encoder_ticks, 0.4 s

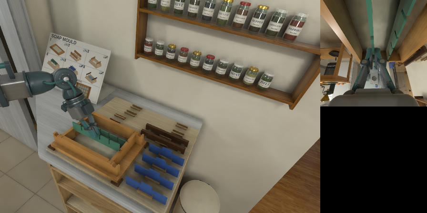R joints 31 91 41 39 -24 -77 62, 513 -382 109, 0 -46 -89, 100 -1 0, 3. Torso joints 615. Camera 142 -755 639, 76 26 -60, 42 -90 13
2399,3079,41,39,1773,1172,2756,3,615

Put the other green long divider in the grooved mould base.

2399,3036,41,39,1769,1212,2774,0,615
